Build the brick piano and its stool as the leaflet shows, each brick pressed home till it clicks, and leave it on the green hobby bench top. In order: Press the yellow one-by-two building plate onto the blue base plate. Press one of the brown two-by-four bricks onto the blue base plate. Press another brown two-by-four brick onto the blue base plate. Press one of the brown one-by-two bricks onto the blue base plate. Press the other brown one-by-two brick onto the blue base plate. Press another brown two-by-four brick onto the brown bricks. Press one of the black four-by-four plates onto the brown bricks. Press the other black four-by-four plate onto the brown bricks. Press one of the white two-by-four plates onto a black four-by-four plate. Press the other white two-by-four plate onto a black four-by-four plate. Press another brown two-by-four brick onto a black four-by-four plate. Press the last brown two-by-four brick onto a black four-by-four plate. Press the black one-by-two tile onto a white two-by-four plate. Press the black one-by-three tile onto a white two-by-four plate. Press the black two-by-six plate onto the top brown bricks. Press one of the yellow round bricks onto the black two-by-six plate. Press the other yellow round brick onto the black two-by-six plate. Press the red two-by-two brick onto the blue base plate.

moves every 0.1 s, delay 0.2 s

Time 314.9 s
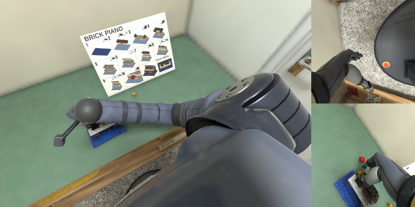C557 R429633312497600502414497551003t515534623i517559625m507545562r490543556l478542550e523619316 L456742185565566462569428493096t515512623i521394624m504394625r487393622l472396602e473624173 E457558

R502502499
hold
R500502500t501511496i501486495
Rt502513496i502485494
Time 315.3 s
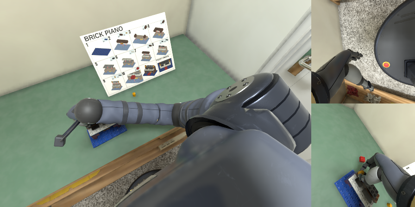C557 R430634312497600502414497551003t515534624i517559625m507545562r490543556l478542550e523619316 L456742185565566462569428493096t515512623i521394624m504394625r487393622l472396602e473624173 E457558

Rt502514495i502484494
hold
hold
R501505500
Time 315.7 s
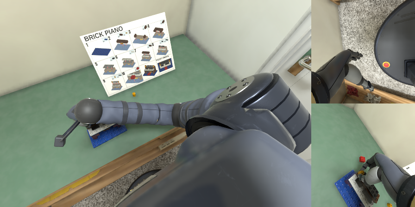C557 R429634312497600502414497551003t515534624i516558625m507545562r490543556l478542550e523619316 L456742185565566462569428493096t515512623i521394624m504394625r487393622l472396602e473624173 E457558

R501508500
R501507501
hold
hold
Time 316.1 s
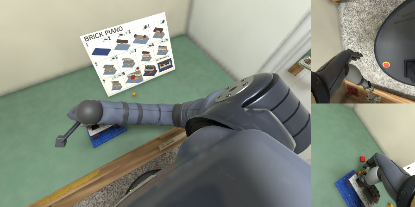C557 R429635312497600502414496551003t515534623i516559625m507545562r490543556l478542550e524619316 L456742185565566462569428493096t515512623i521394624m504394625r487393622l472396602e473624173 E457558

R500503500t501507498i501492497
R500500500t500501500i500500501
Rt500499500i500501500
R500500501t500497500i500502500
Rt500496500i499503499
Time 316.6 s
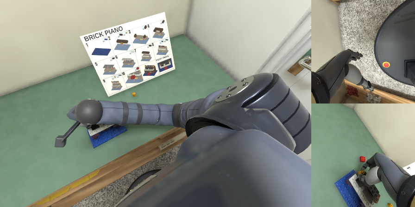C557 R429634312497600502414497551004t515533623i516560625m507545562r490543556l478542550e524619316 L456742185565566462569428493096t515512623i521394624m504394625r487393622l472396602e473624173 E457558

hold
Rt500499500i500504500m500500502r500499501l500499501
Rt500499500i500503500m500497504r500500503l501497503
Rm500500505r500499504l500499504
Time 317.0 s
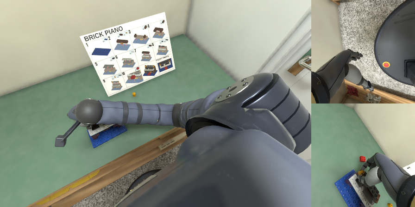C557 R430634312498600502414497551010t515529624i515563625m507545562r490543556l478542551e524619316 L456742185565566462569428493096t515512623i521394624m504394625r487393622l472396602e473624173 E457558

Rt501498501m500498506r500497504l501499503
R500497500i500501500m499500507r500498504l501500505
R500493500r500499504
R501487501500501500500t500497500i500503500m500501504r500500502l500500504
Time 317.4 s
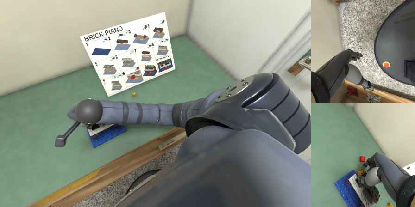C557 R430634312498600502414497551011t515528624i515566625m507543569r490540561l478539555e524619316 L456742185565566462569428493096t515512623i521394624m504394625r487393622l472396602e473624173 E457558

R504483504500502500500r500500502l500500502
R511484512500503500500r500500502
R519490524500505500500
R527496533499506499500
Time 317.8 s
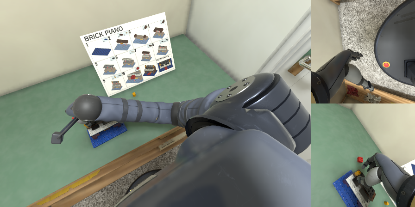C557 R431629314497600502415497553016t515525624i515569625m507543574r490540564l478539559e522619317 L456742185565566462569428493096t515512623i521394624m504394625r487393622l472396602e473624173 E457558

R532501538499507499500
R533505540500508499500e536495513
R533506540500508500500e537493512
R534506541499508500500e537492510
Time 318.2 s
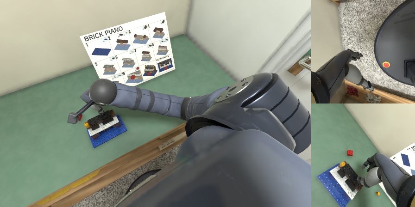C557 R442627328499600501421498561017t515525624i515569625m507543574r490540566l478539559e532617321 L456742185565566462569428493096t515512623i521394624m504394625r487393622l472396602e473624173 E457558

R534506541499508500500e535491508
R533506541500508499500
R533507540500508499500
R531510537500508500500
